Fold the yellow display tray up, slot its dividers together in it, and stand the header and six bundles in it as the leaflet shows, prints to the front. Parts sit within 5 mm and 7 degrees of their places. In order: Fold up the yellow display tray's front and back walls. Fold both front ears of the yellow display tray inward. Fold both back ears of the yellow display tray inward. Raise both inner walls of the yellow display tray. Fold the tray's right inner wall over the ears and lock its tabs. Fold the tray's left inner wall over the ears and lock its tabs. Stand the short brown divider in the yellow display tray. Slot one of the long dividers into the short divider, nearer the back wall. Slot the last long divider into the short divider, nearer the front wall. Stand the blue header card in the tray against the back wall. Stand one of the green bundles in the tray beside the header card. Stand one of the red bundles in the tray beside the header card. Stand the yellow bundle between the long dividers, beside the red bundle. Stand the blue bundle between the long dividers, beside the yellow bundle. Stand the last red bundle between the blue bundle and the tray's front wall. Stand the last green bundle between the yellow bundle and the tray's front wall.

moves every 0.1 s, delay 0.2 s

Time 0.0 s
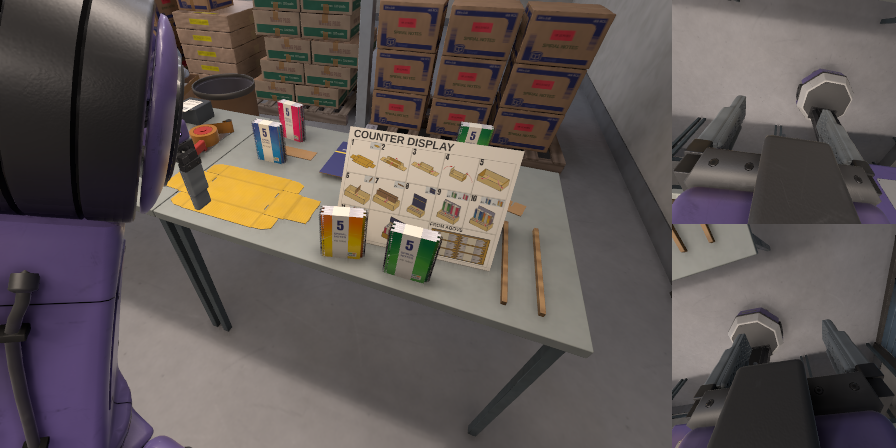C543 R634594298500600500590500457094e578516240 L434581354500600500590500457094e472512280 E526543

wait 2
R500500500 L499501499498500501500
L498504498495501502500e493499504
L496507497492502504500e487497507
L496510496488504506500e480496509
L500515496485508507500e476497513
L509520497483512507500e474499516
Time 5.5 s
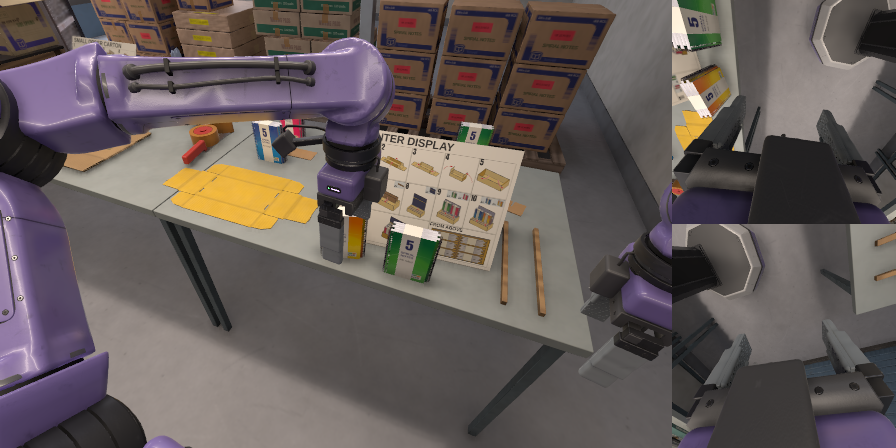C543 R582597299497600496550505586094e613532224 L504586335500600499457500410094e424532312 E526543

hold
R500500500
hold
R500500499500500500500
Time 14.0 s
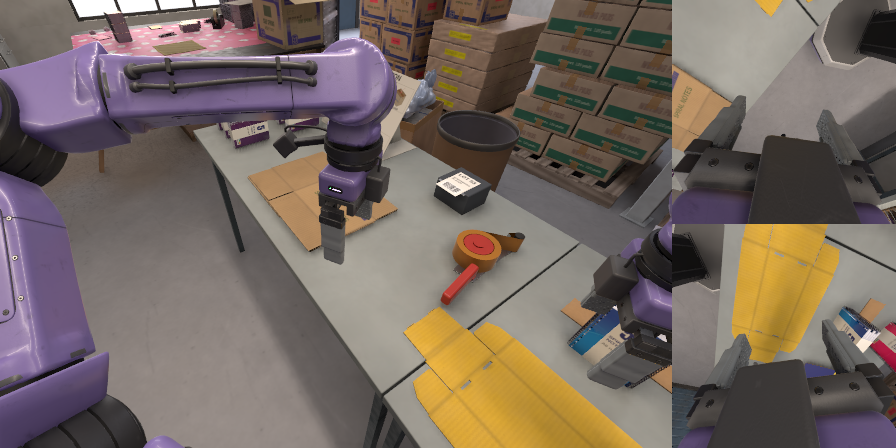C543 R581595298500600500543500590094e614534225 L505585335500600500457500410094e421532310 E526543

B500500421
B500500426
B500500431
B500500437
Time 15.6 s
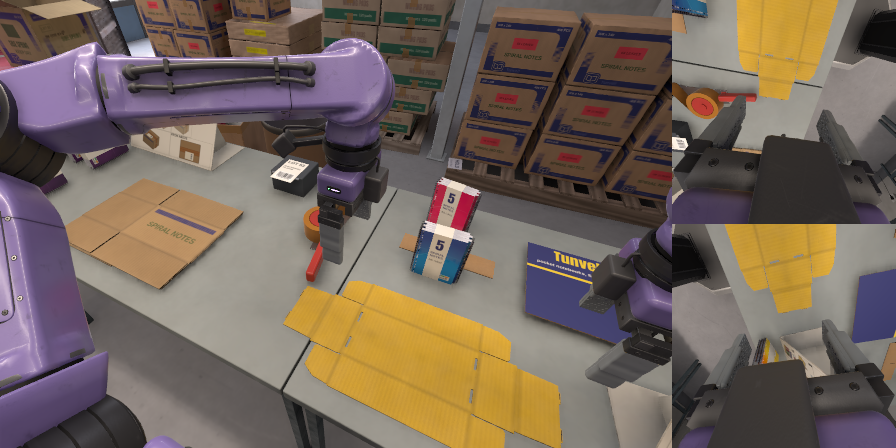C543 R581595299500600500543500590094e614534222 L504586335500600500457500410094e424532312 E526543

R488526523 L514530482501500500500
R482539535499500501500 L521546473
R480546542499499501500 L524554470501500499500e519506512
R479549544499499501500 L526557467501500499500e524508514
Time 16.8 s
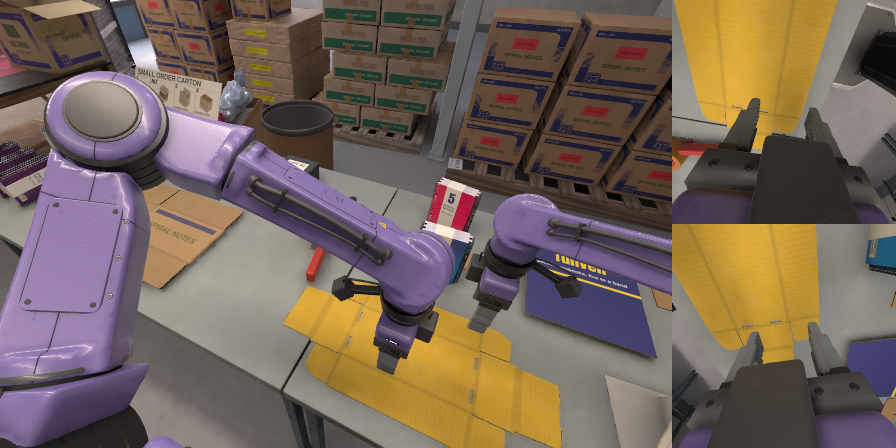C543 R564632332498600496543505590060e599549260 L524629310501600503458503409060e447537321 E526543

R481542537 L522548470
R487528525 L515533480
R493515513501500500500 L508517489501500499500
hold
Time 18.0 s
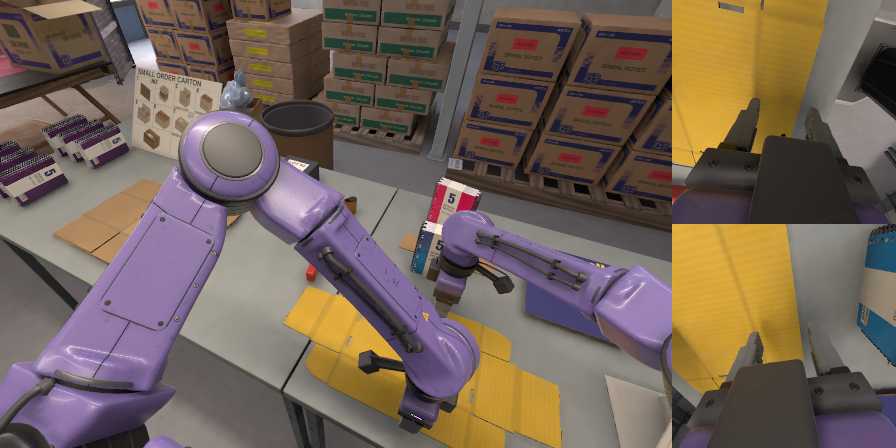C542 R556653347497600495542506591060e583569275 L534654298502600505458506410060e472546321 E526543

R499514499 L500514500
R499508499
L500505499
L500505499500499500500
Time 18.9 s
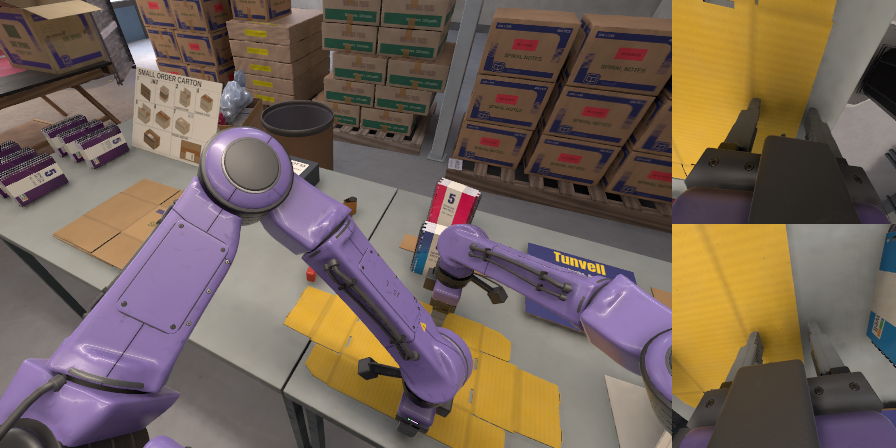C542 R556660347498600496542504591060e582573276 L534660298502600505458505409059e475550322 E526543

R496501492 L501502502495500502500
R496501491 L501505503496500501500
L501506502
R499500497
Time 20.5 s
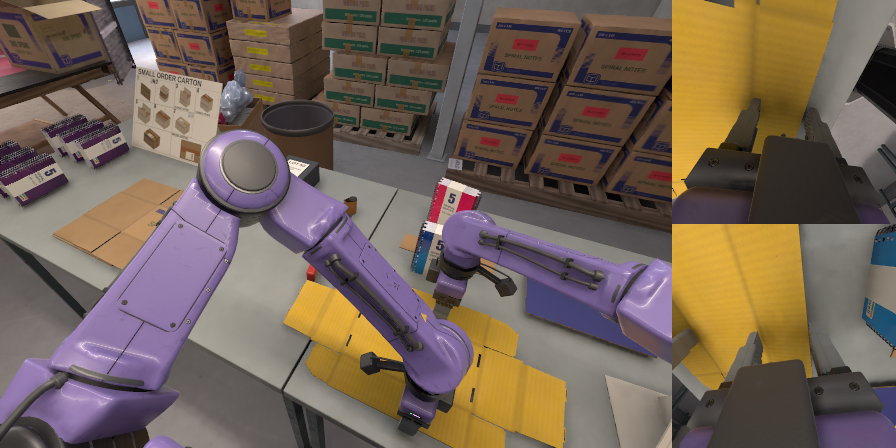C542 R555647343498600496542504591061e586563273 L534659299500600500458500409059e474552323 E526543

R496481491
R497487493
R499499497
R501510502
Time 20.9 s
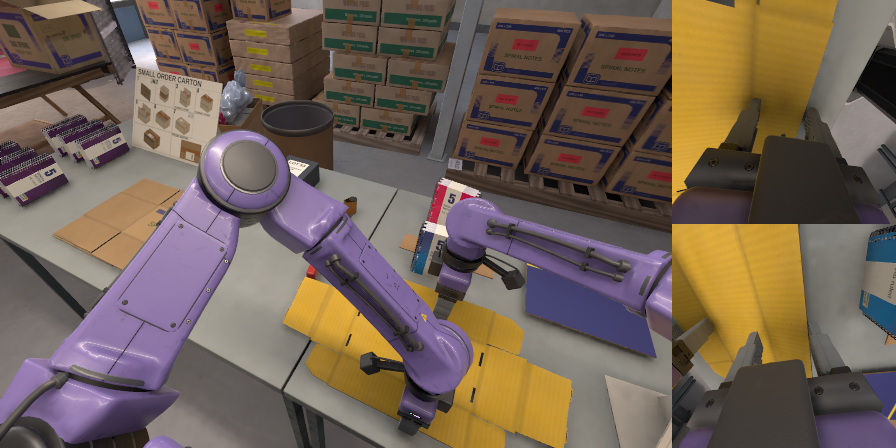C542 R553639341498600496542504591061e588558271 L534659299500600500458500409059e474552324 E526543

R503521507
R505529509
R505533510
R504534509
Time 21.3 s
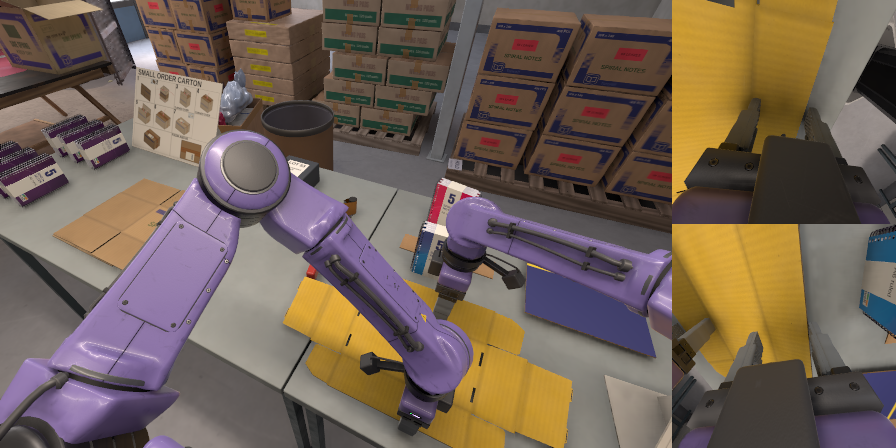C542 R554640341498600496542504591061e588559271 L534659299500600500458500409059e474552324 E526543

R504532508 L501503501501500499500
R503529507 L500501501503500498500
R504524507498500500500 L500498500505500498500
R504519508498500501500 L499495498505500498500
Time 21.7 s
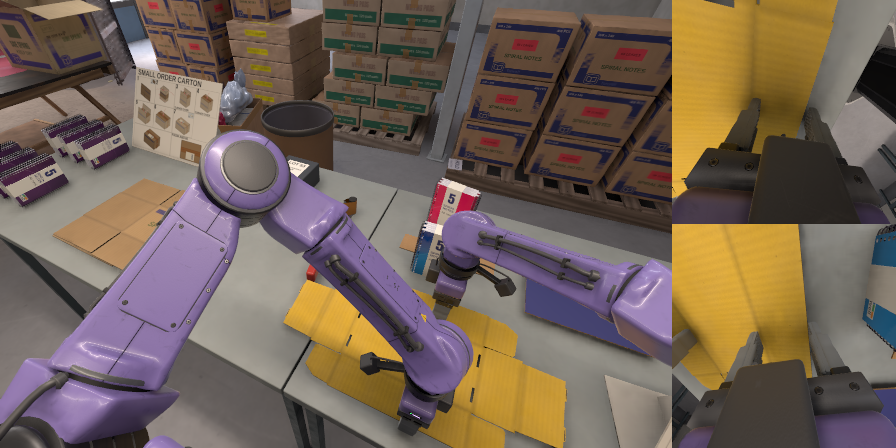C542 R555651344498600496542505591060e585566274 L534659299501600500458501409059e474552323 E526543

L498495497504500498500
R501506503 L499496498
hold
hold
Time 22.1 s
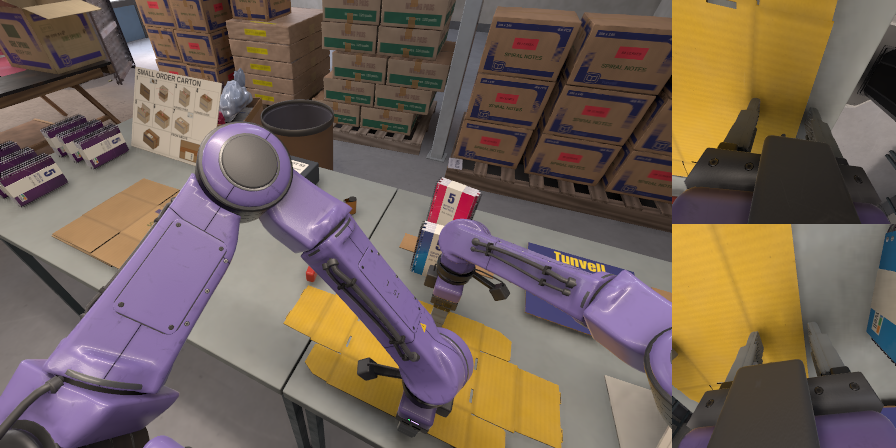C543 R556658346497600493542507591060e582572275 L534658298503600506458507409060e474548321 E526543

L500500500
hold
R500501499502500499500 L500501500501500500500
R499504499506500497500e507495497 L500502502502500499500e501502500
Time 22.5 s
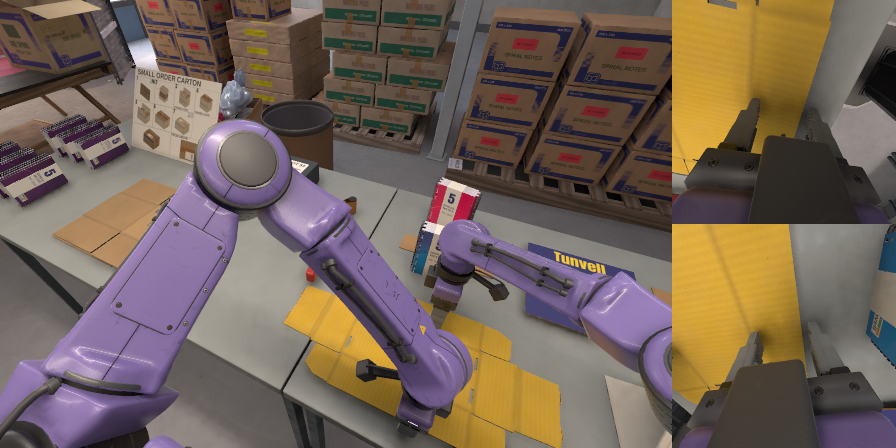C543 R556658347497600493542507591060e581573276 L534658298504600507458508409060e474548321 E526543

R498507498507500496500 L501503504503500499500
R498509498506500497500 L502503506
R499507499 L502502507
L503501507
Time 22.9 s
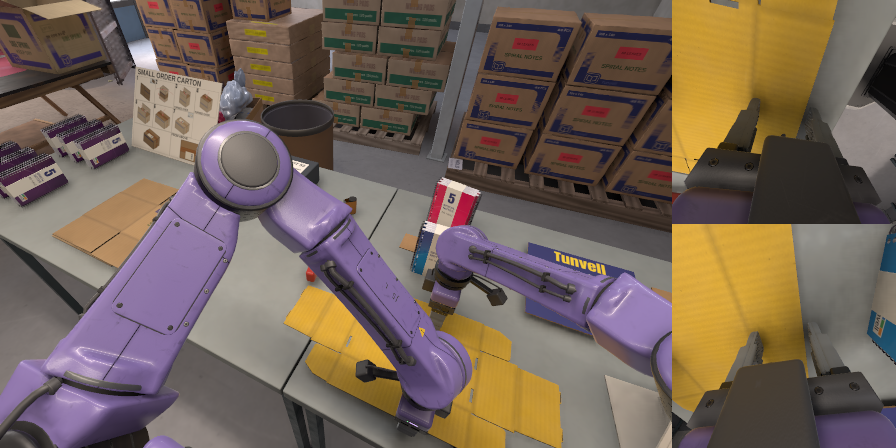C543 R556659346500600499542501591060e583571275 L534658299504600509459510410060e475548321 E526543

L502498506
L502492505
L502485505
L503480506
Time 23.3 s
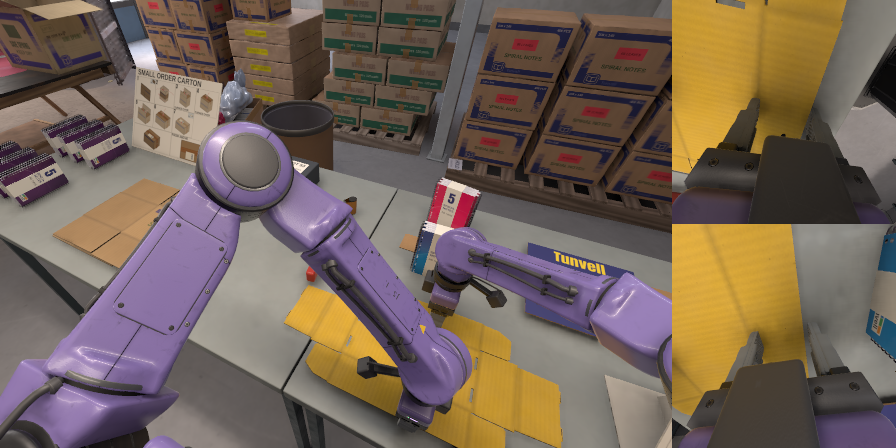C542 R556659347500600501542499591059e584570275 L534658300504599509459510410061e475548321 E526543

L503476507
L504473508e486489500
L504472509
L505472511
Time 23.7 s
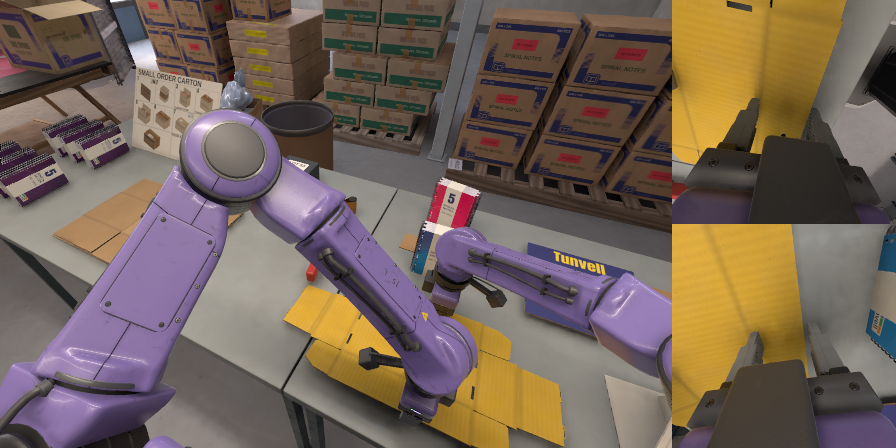C542 R556659347500600501542499591059e584571275 L535653301504600509458510410061e472545321 E526543

L506473512
L506474513
L506477512
L506482511
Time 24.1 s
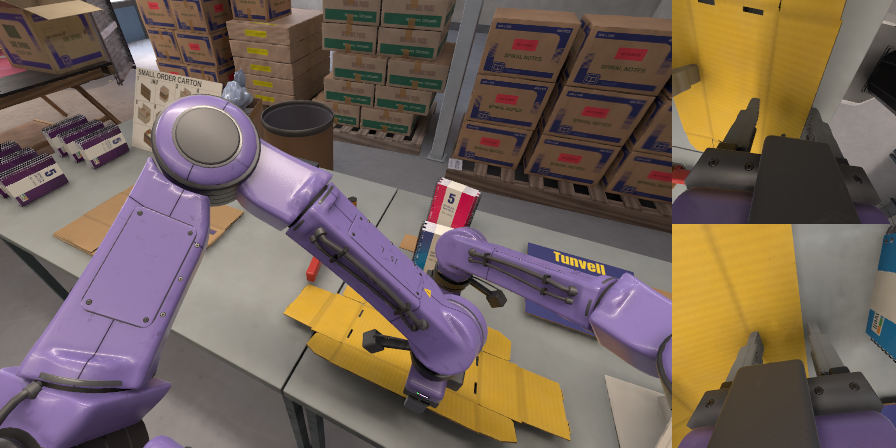C542 R556659347500600501542499591059e584571275 L536643304504600509458510410061e468542321 E526543

L504492507
L501503502
L499514496e504506502
L497524493
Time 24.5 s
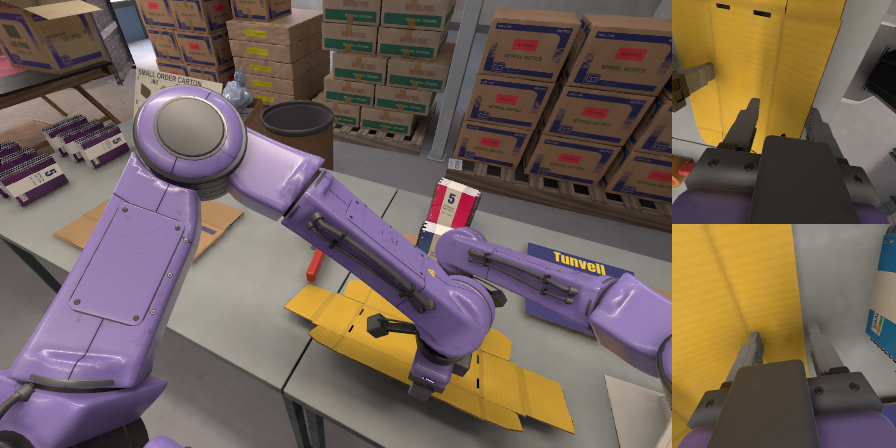C542 R556659347500600501542499591059e584571275 L537638306504600509458510410061e466539320 E526543

L496530491
L496532491
R500506499499500500500 L496531492
R500503500497500501500 L497529493
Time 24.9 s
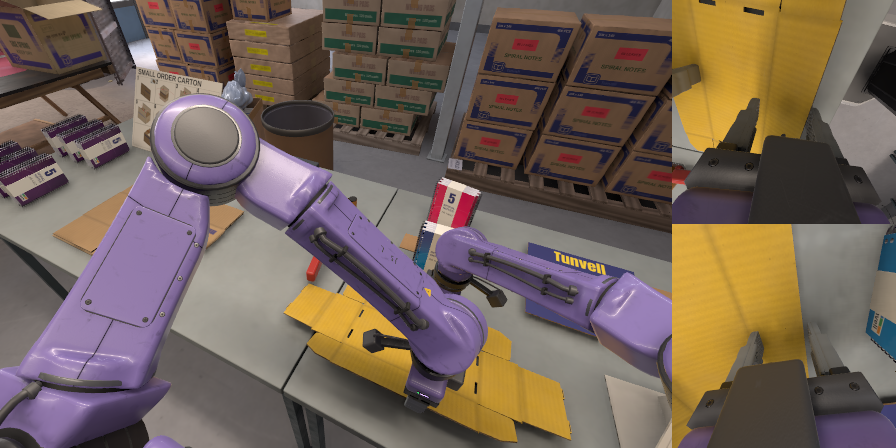C542 R556659347500600501542499591059e584570275 L536645303504599509459510410061e468541320 E526543

R500500501495500502500 L497526493500500500500e511513503
R501497502494500503500 L496522492498500501500e508514504
R501495503495500503500 L496516493
L497509495498500501500
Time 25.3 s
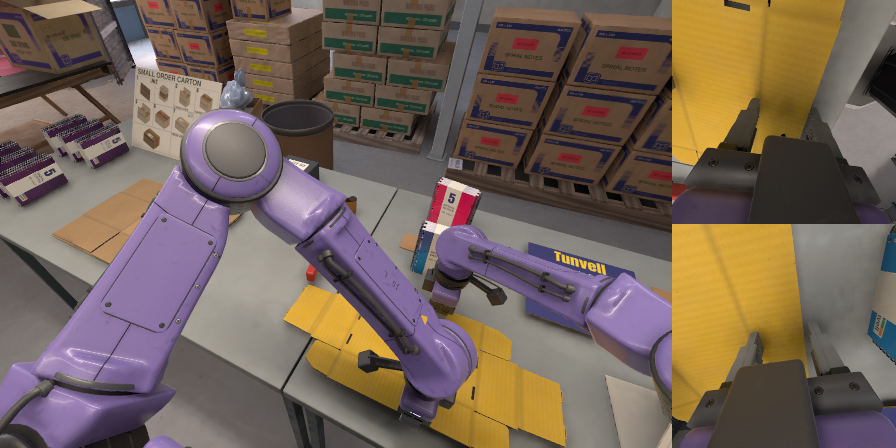C542 R556659346499600498542502591060e583572275 L534653300505599509459510410060e473545320 E526543

R500497501
hold
hold
hold
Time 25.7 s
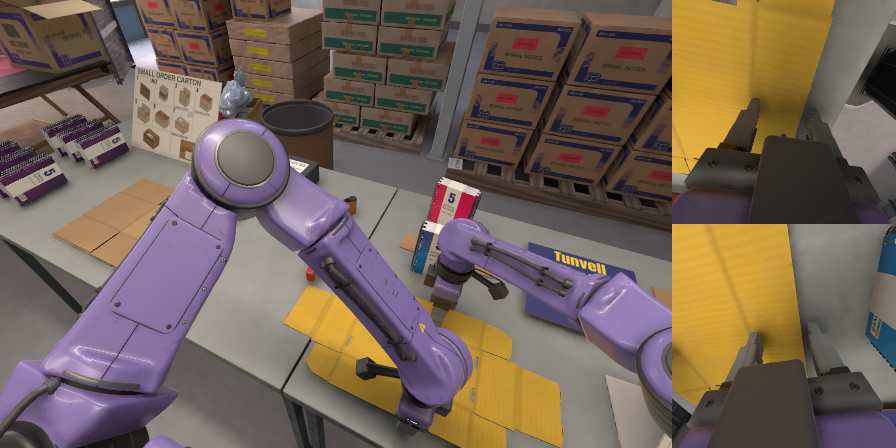C543 R556658347497600493542508591060e581573276 L533657298503600507459508409060e474548321 E526543

R500502500 L501503501
R500504499499500500500 L503504502501500500500
R499504496 L504504504
R498503494 L504503506
R497502493 L503502507
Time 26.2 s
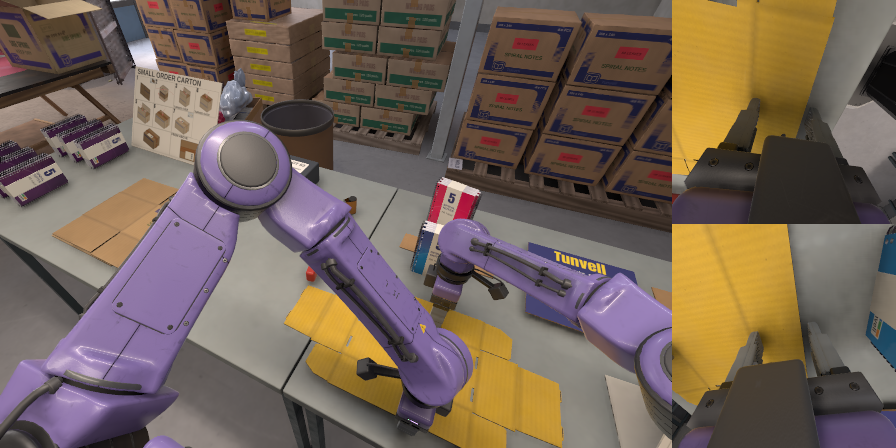C543 R556658347497600493542508591060e581574276 L534658299503600507459508409060e474548321 E526543

R497500493501500500500 L503500506499500500500
R497497495502500499500 L502498505498500500500
R497493496 L502495505498500500500
R497489495501499499500 L503490506
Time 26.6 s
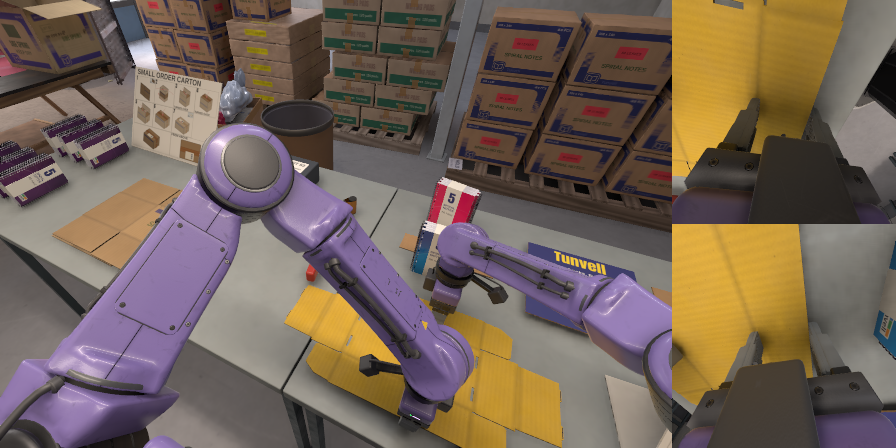C543 R555659345497600493542507591061e582573275 L535659300503600507458507409061e475549321 E526543

R496487493 L504486507500500500500
R495485491 L505484509
R494485489499500501500 L506483511
R493485488 L506483513
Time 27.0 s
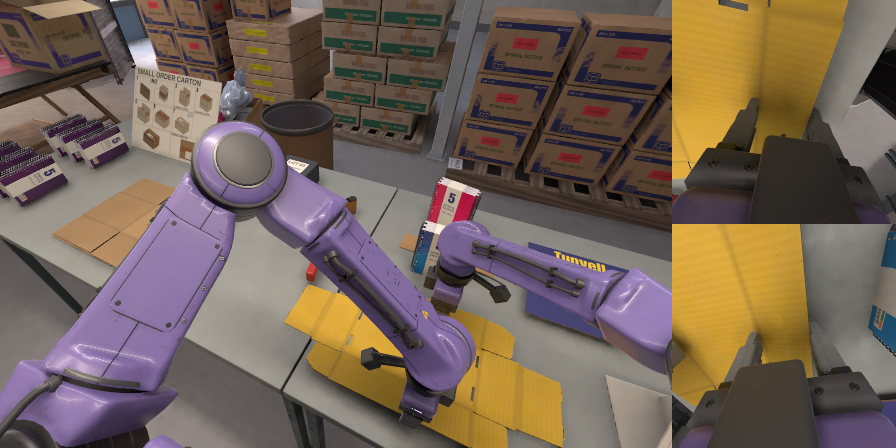C543 R555655344499600496542504591062e584569274 L535656301502600504458505409062e473549322 E526543

R492487486 L506484514
R492488486 L507486515
R492491487 L507488515e494500503
R493494489e505494496 L506492513
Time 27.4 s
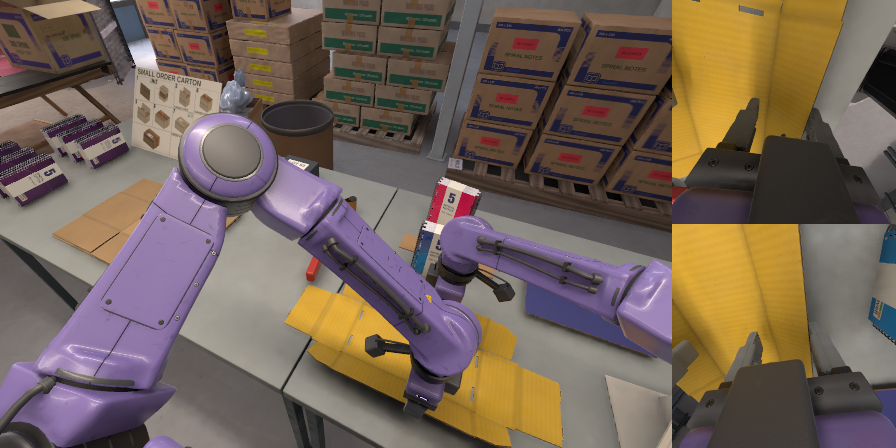C542 R554650342499600497542504591062e586564273 L536651304502600504458504409062e471547322 E526543

R494497491e505498497 L505495510
L503498508501499499500
hold
hold
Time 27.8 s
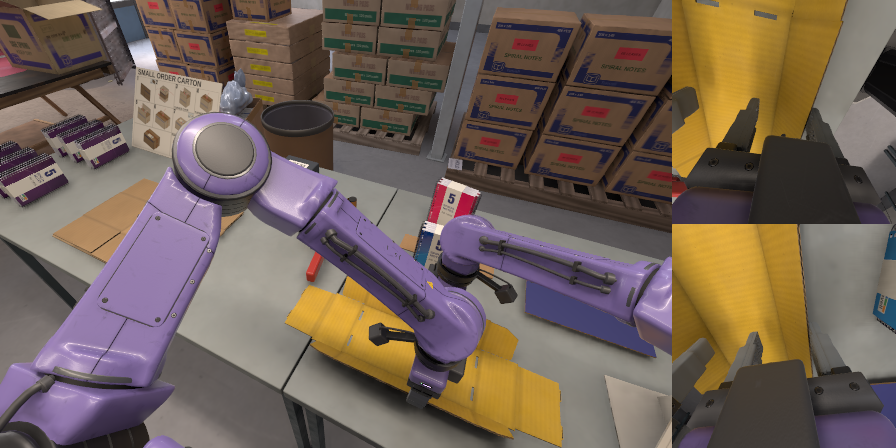C542 R553647339499600497542504591061e588561272 L538648307502600504458504409062e469547323 E526543

L502501504
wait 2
R497506496502499500460 L502504505502500499460
R496509494504499499460 L503506506503500499460
R496507493504499499460 L502504505503500499460
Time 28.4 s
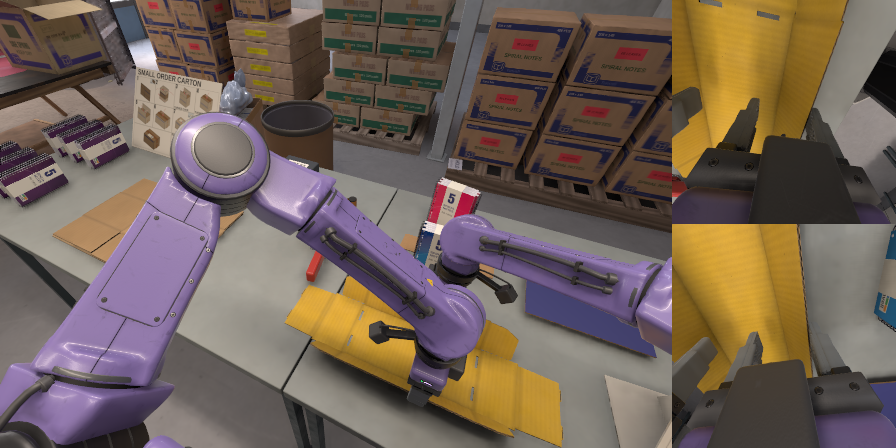C542 R552647339499600496542504591061e588560271 L538648307502600504459504409062e469547323 E526543

R497503495501500499475 L502501504502500499468
R499499498 L501497503
R498499498499500500500 L500499501
R499500499 L500500501
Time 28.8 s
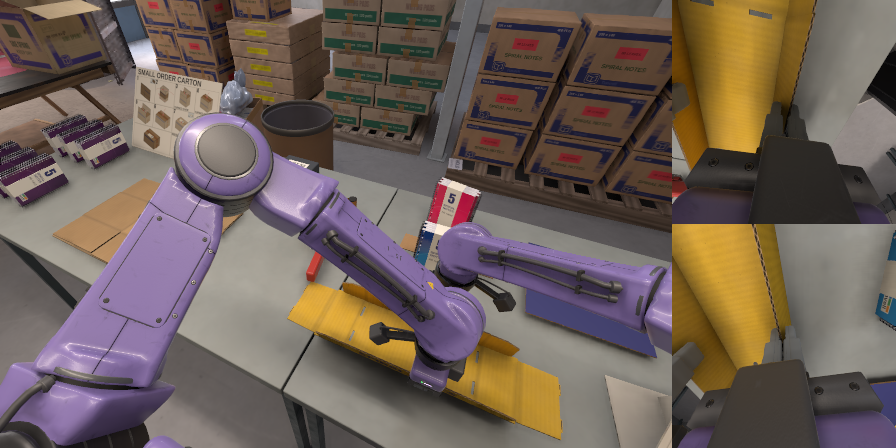C542 R552648338500600501541499591006e589559270 L538649308502600505459506409010e470547322 E526543

R499501499 L500501500
L500502500
hold
hold
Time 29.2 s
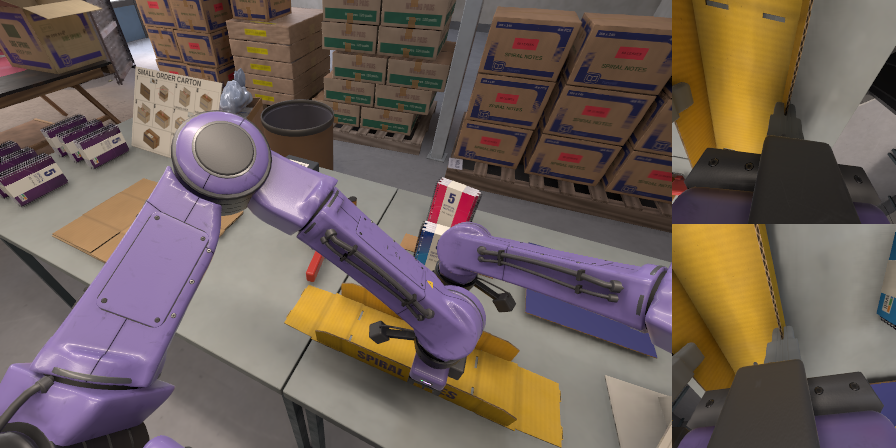C543 R551648337500600501542499591002e589558270 L538648308503600506459507409002e469546322 E526543

L487501508499500500540
L473500515498500501540
L458498523497500501529e456499511
L450497527497500501500e447501511
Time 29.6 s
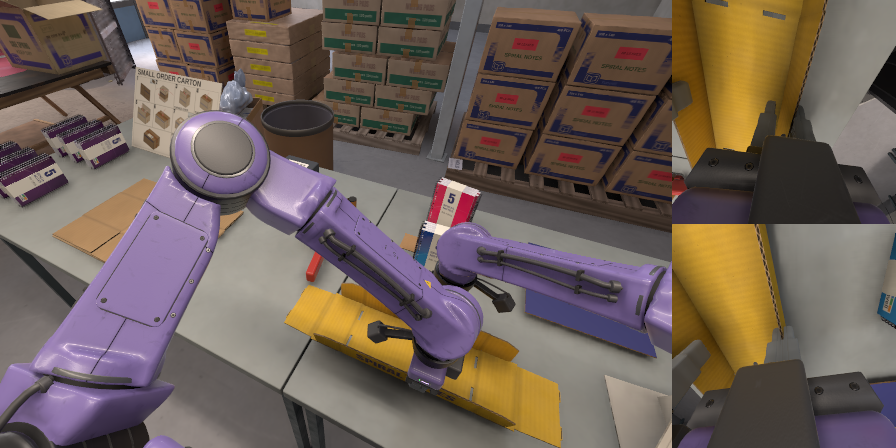C542 R551648337500600501542499591002e588558270 L536649309503600506459507409038e469546323 E526543

L446497529497500502500e441502509
L447497530497500502500e442504505
L459496533497500502500
L474496536
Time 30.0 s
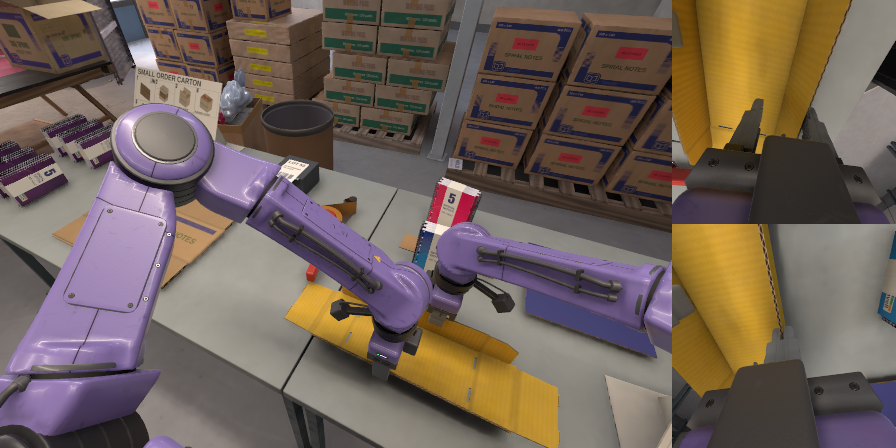C543 R551648337500600500543500590002e589558270 L521647317502600502459503409052e453546326 E526543

L493498539
L506503538
R501501499 L512509534
L512512529
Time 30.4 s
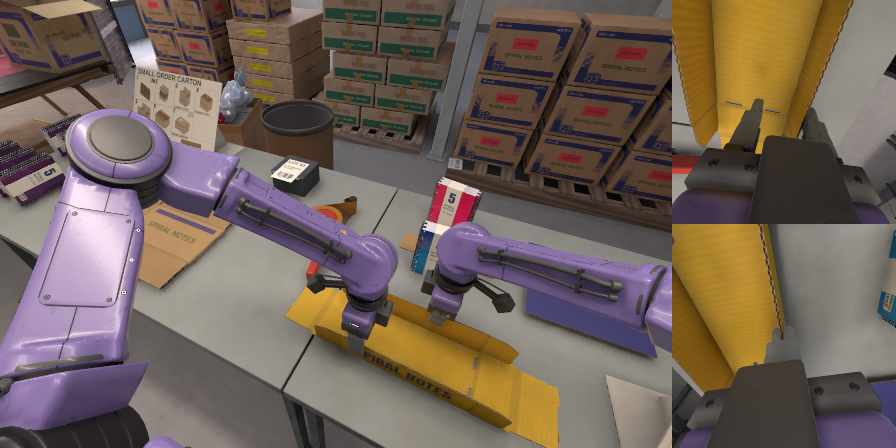C543 R551648337500600501544499590002e589558270 L513646329501600500459500409052e440548326 E526543

L508511520
hold
hold
hold
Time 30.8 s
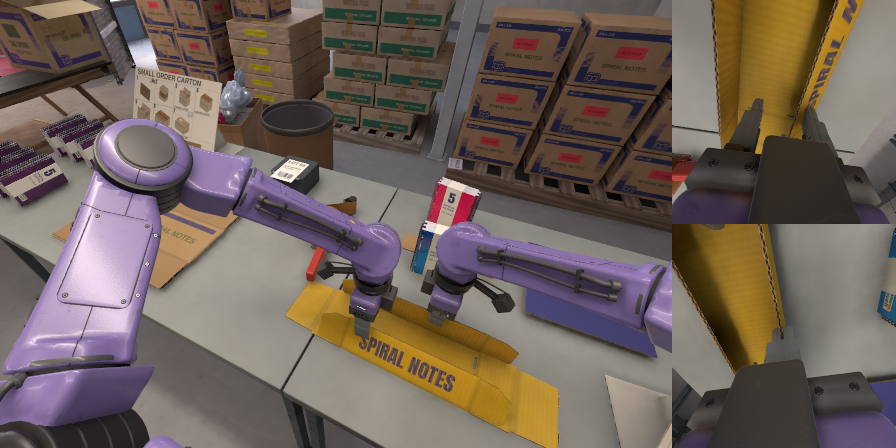C543 R551648337500600501544499590002e588558270 L516649337501600499459499409052e444551328 E526543

L500501502
hold
hold
L499500500
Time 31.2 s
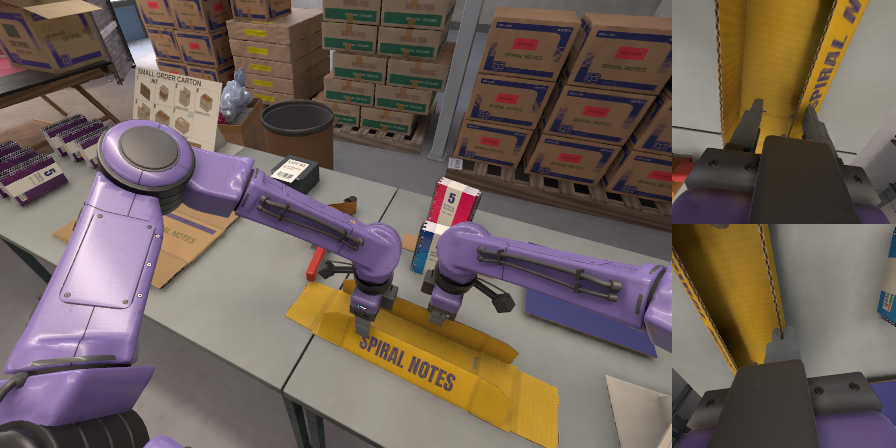C542 R551648337500600501544499590002e589558270 L516650337501600500459500409052e445552328 E526543

L496495493e494498499
L492490484
L489491475
L486496470
